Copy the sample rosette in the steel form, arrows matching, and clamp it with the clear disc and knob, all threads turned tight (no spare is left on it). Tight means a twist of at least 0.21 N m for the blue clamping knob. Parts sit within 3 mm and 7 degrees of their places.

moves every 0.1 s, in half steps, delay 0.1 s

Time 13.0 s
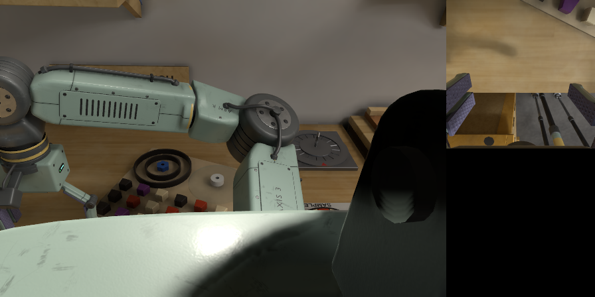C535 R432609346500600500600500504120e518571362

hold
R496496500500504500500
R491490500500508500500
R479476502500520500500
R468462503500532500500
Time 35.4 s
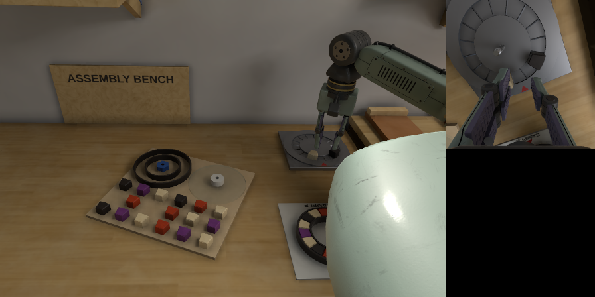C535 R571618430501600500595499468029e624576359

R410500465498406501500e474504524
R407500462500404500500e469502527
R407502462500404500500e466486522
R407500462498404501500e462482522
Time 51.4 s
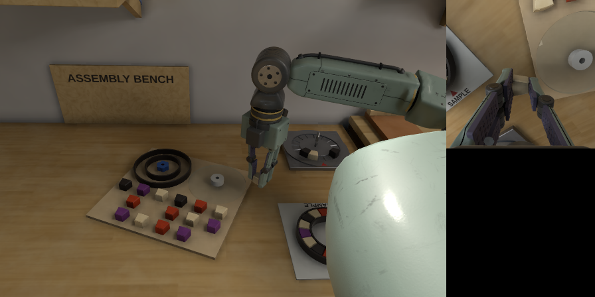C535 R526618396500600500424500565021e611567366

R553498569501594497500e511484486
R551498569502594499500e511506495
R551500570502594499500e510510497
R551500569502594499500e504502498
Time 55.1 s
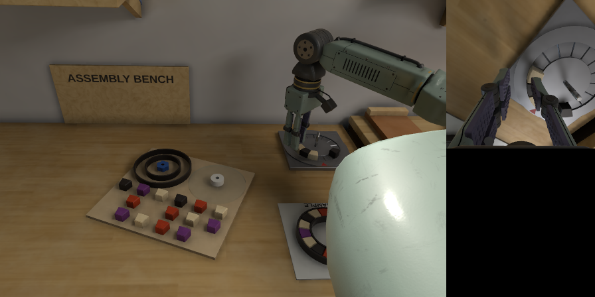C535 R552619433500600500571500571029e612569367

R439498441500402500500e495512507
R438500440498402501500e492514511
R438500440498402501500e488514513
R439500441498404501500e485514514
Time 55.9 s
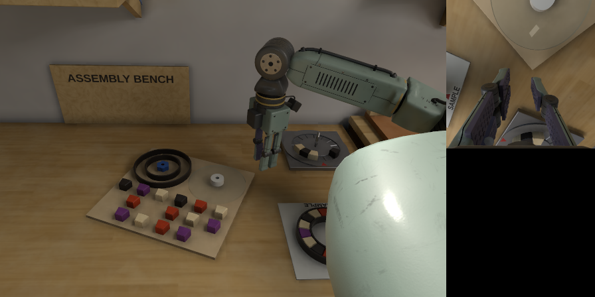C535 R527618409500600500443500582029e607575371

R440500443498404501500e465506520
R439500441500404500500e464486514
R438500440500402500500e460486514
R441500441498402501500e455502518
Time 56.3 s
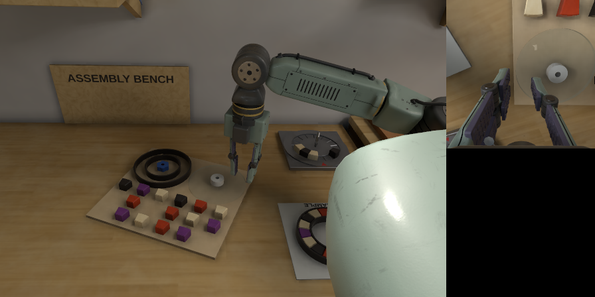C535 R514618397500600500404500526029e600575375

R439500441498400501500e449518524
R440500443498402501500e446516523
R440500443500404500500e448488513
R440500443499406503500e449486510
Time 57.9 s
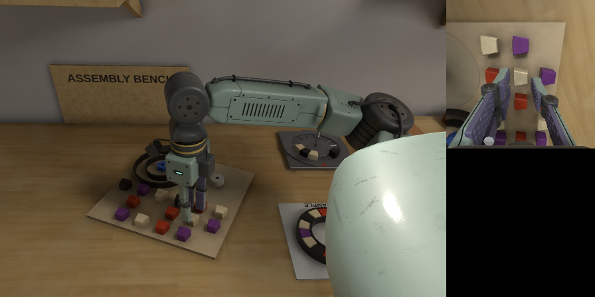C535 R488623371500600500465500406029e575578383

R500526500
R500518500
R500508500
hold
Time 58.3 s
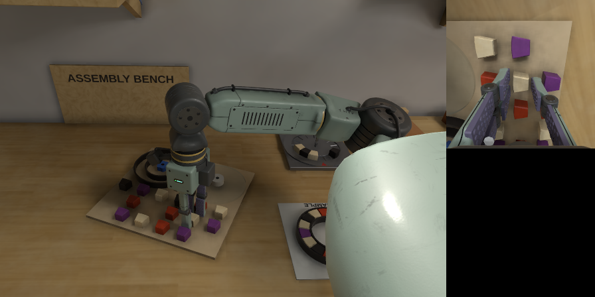C535 R488627371500600500465500406029e576581384

hold
R500500500500500500489
hold
hold
hold
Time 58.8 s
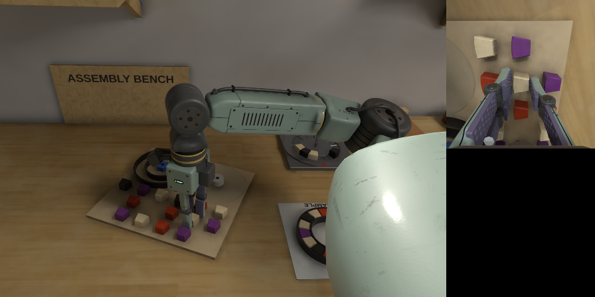C535 R488628372500600500465500406022e576581384

R500498500500500500495
R500486500
R504472503e504480495
R521462514500510500500
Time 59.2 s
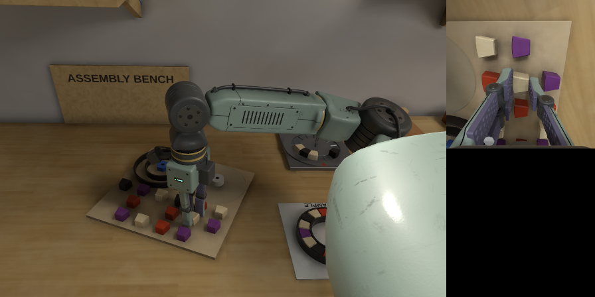C535 R488626372500600500465500406021e576581384

R541458528500522500500
R564470546500532500500
R580486556500538500500e579498480
R588496563500540500500e587498473
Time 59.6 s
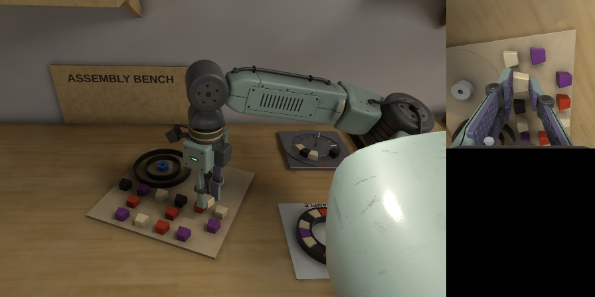C535 R498619378500600500450500414021e583577381

R588498563500540500500e582502472
R585500562500540500500e576484464
R585500562500540500500e572468457
R588498563501542497500e566474457
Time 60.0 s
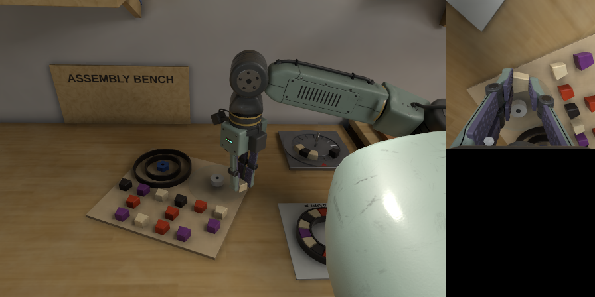C535 R515619391499600500427499432021e601577375

R590498562500542500500e558494464
R588502563500540500500e551502467
R588500563500540500500e544500468
R589498565501542497500e539500471
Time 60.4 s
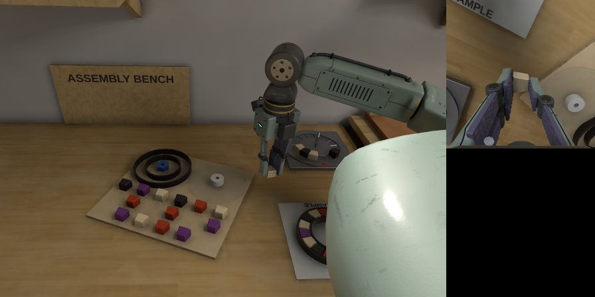C535 R534619404499600499410499456021e613574367

R588498563501542497500e532502475
R588500563501540497500e527500477
R588500563500540500500e523500479
R587500561502540499500e519500484
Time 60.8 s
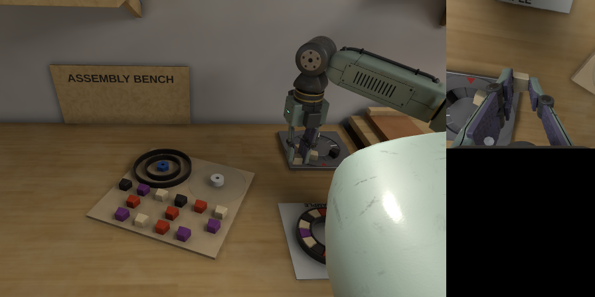C535 R552618417500600499401500484021e620575362

R585500562502540499500e514500488
R588500563502542499500e510502493
R588500563500542500500e504500495
R584504558501538497500
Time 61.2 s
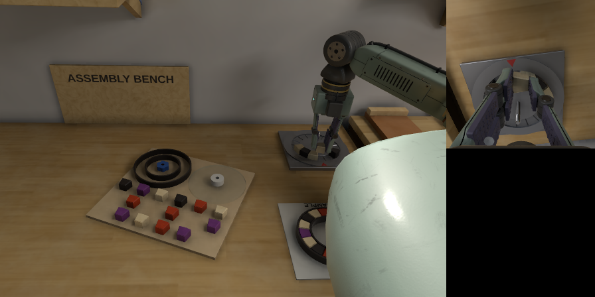C535 R570618430499600499401499513021e624575359

R571504551501532497500
R549510535502524499500
R529514521502514499500
R509510509
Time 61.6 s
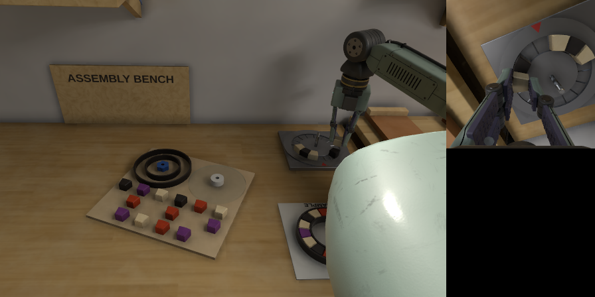C535 R584620439499600500406500535021e623577360

hold
R500500500500500500500
hold
R500500500
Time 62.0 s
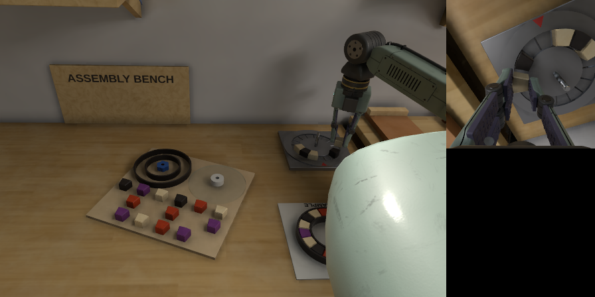C535 R584621440500600500406500535021e623577360

R497504499
R497512499e503500496
R499522498e504502498
R500528500
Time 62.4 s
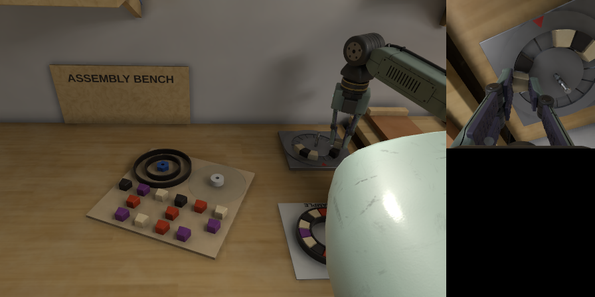C535 R584622440500600500406500535021e623577360

R500526500
R500520500
hold
hold
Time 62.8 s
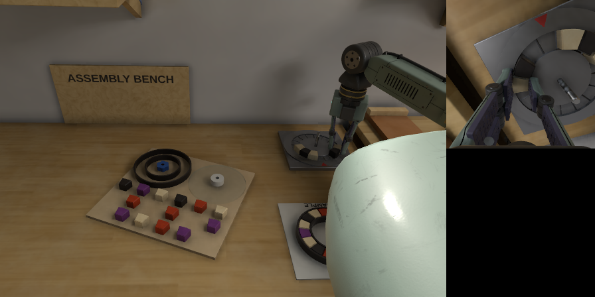C535 R584627439500600500406500535021e624579360

R500502500500500500510
R500502500500500500508
R500502500
hold
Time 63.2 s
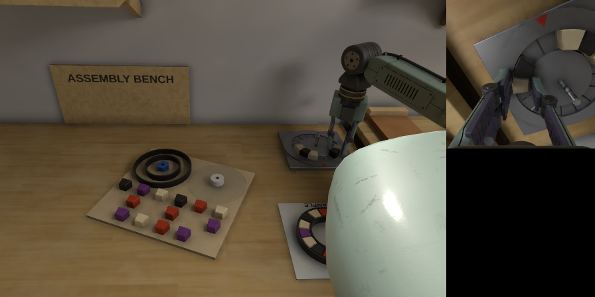C535 R584627439500600500406500535029e624579360

R500498500
R500488500
R496474497500498500500
R483464488500490500500
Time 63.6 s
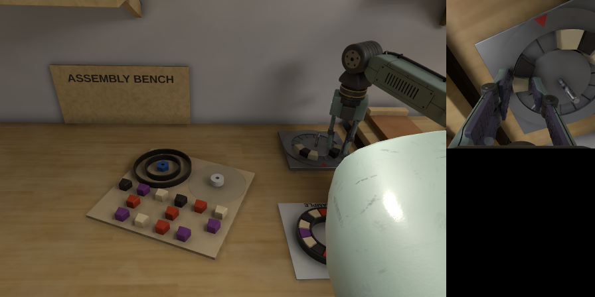C535 R584625439500600500406500535029e624579360

R462462474500478500500
R431472457500464500500e495482498
R405484441500454500500e494486501
R391494432500448500500e488492508
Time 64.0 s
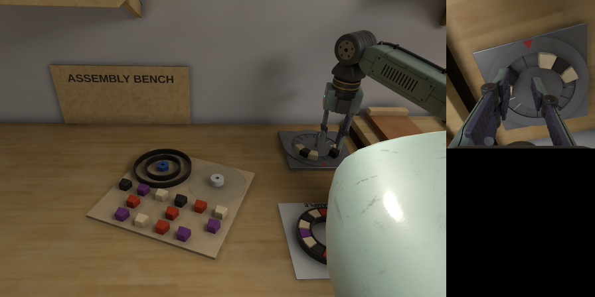C535 R574619433500600500401500517029e624576359

R389498431498446501500e483498515
R388500429498446501500e477500521
R385500428498446501500e469502527
R384500427498444501500e462502531
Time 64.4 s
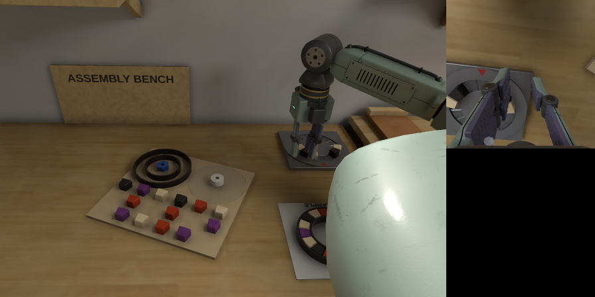C535 R551618419500600500402500479029e621574362

R388500429498446501500e455502534
R386500430499446503500e445498537
R386500430499448503500e439498538
R387500427498446501500e429500541
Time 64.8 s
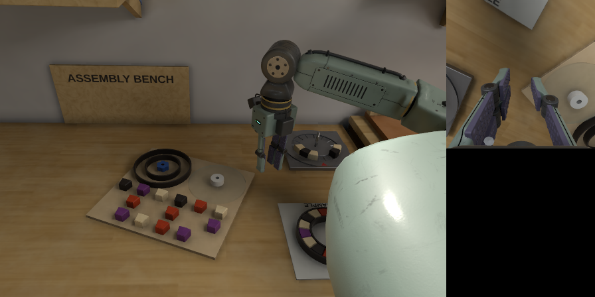C535 R528618404500600500417500444029e611574369

R390500430500446500500e422500540
R390500430500448500500e414498537
R394502433499450503500e413502533
R408504443499456503500e423504526
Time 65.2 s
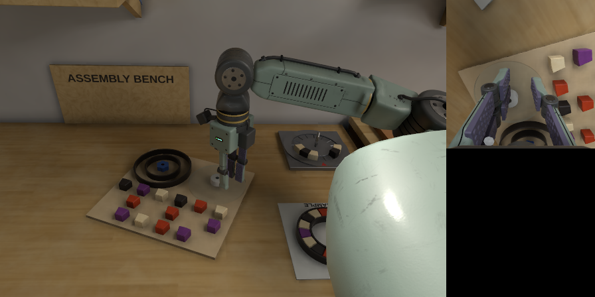C535 R505618390501600500444501417029e595574377

R428508456499466503500e438504518
R455512473500478500500
R477516485500488500500
R491512496
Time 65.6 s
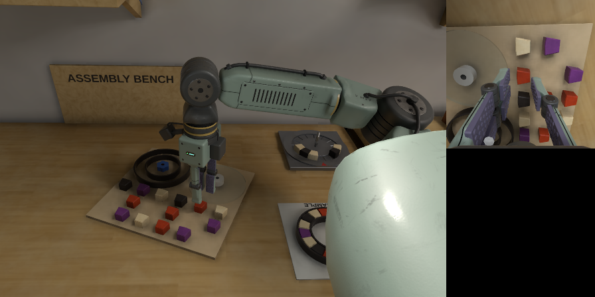C535 R492620382500600500464500407029e581574381

hold
R500500500
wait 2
R500504500
R502512499
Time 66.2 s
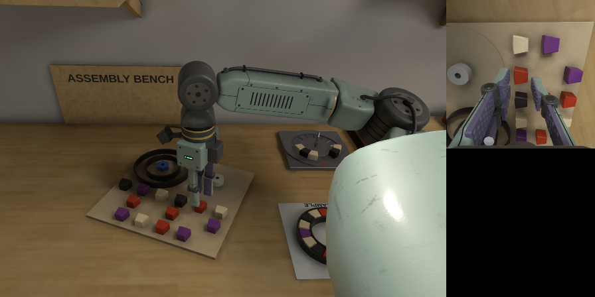C535 R491621381500600500464500407029e580575381

R502522499
R500528500
R500526500
R500518500
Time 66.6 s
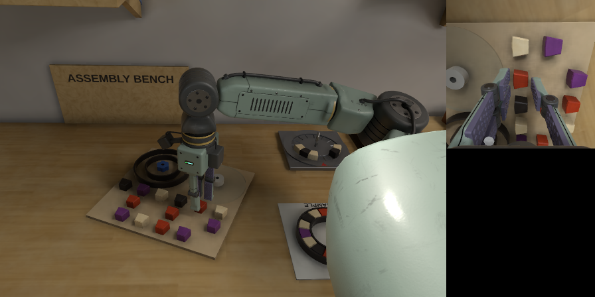C535 R491625381500600500464500407029e581577382

R500508500
hold
hold
R500500500500500500489
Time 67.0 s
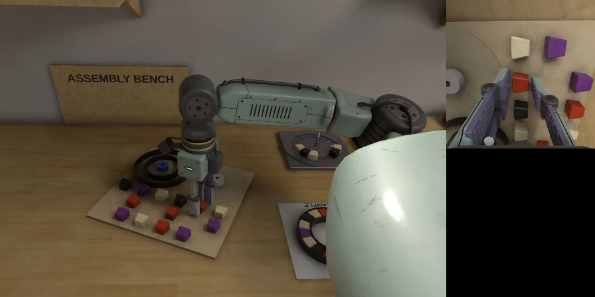C535 R491628381500600500464500407029e581579382

hold
hold
hold
R500500500500500500495
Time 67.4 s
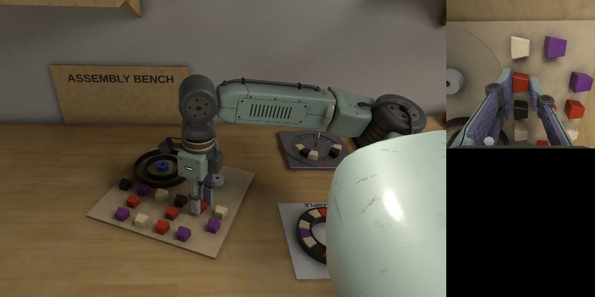C535 R491628381500600500464500407022e581579382

hold
R500498500
R501486502e501490497
R504472503500504500500e504480494
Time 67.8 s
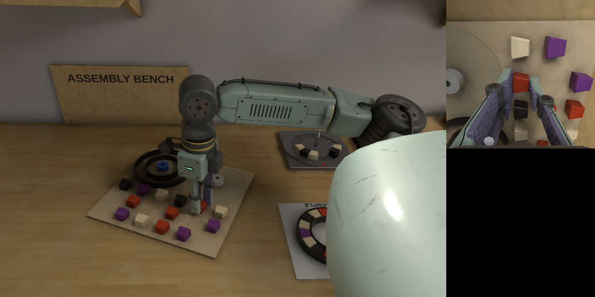C535 R491627381500600500464500407021e581579382

R519460511500520500500e517474489
R538460521500542500500e535474485
R562470538500566500500e558474477
R582484550500582500500e575480471
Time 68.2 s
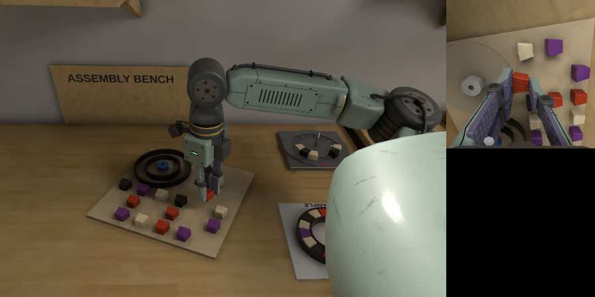C535 R496620384500600500447500415021e584574380

R593494558500590500500e581484465
R593498558499590498500e576486464
R594500557499590498500e566482462
R593500556499590498500e564480458
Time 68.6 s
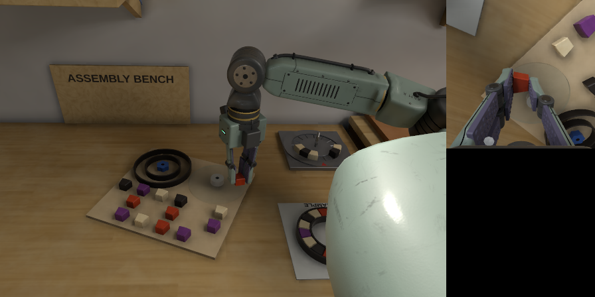C535 R515618396500600500407500464021e600570374

R594500557500592500500e560484458
R594500557500592500500e552486460
R595498559502592499500e545486461
R592498557501590497500e536486466
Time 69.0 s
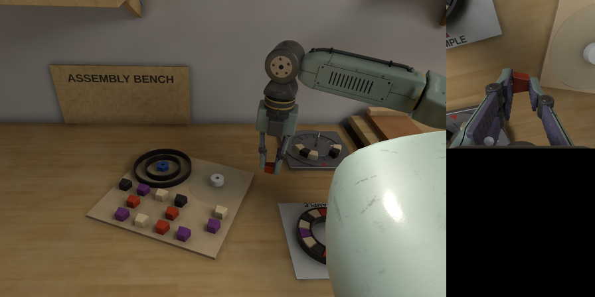C535 R535618407499600499404499528021e612567365

R594498557499592498500e533496472
R592498557500590500500e531516482
R594500557502590499500e528516484
R589502556501586497500e518498482
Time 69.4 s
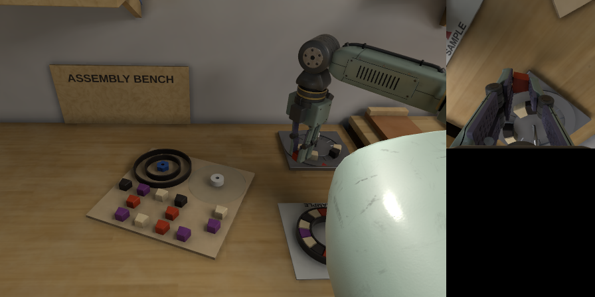C535 R554618419499600500440500580021e620567359

R582502550499580498500e511490486
R566504541500566500500e506494490
R546510528502546499500
R525514514501526497500
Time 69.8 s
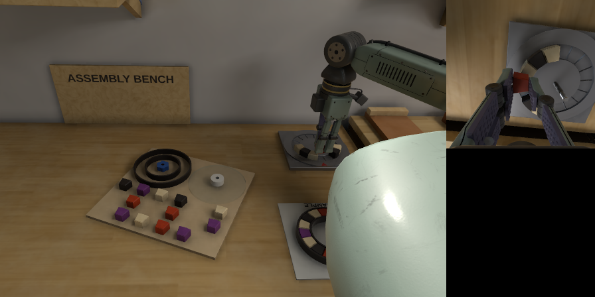C535 R570619429499600499489501599021e623567356

R510510506
hold
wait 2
R497504499
R497512499501502502500
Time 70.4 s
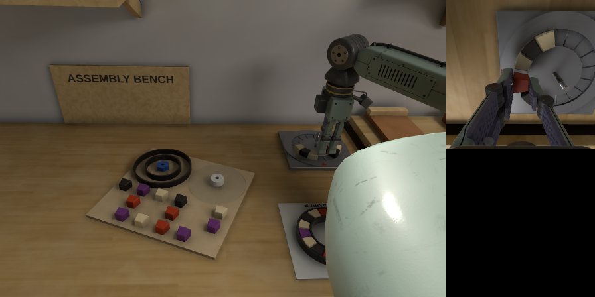C535 R572620430500600500496500600021e623568356

R498522501
R500530500
R500526500
R500518500
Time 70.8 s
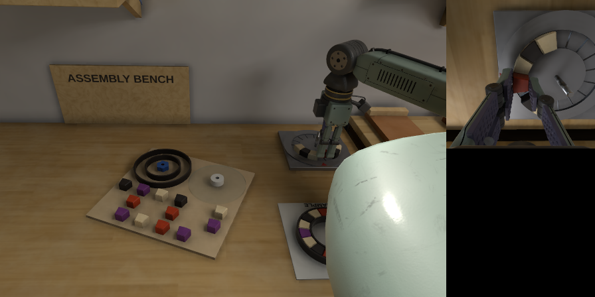C535 R571624430499600500497500600021e624570356

R500508500
hold
hold
R500502500500500500510
